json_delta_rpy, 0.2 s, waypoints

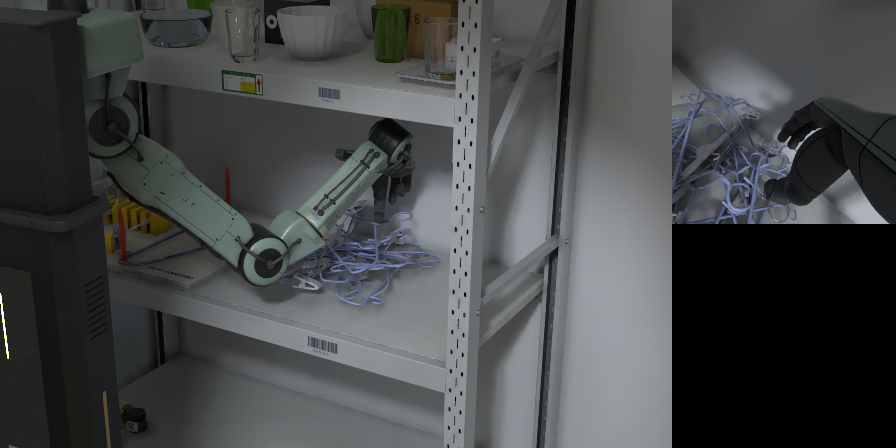R 710 -239 148, 19 16 -97, 96 20 22, 61, tips 20 16 149, 31 96 150, 8 96 150, -13 48 80. Base. Camera -1274 -1101 901, 84 41 -35, 44 -90 -1

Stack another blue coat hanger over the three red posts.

{"arm": {"position": {"x": 19.0, "y": -3.0, "z": 1.6}, "rotation": {"roll": -6.3, "pitch": 1.4, "yaw": 11.9}, "grip": 0.54, "thumb": {"thumb_x": 0.3, "thumb_y": -0.6, "thumb_z": -0.2}, "index": {"index_x": 0.0, "index_y": 0.4, "index_z": 0.0}, "middle": {"middle_x": 0.0, "middle_y": 0.5, "middle_z": 0.2}, "ring": {"ring_x": 0.0, "ring_y": 0.0, "ring_z": 0.5}}, "base": {"forward": 0.1, "left": 0.0, "turn_left": 0.1}}
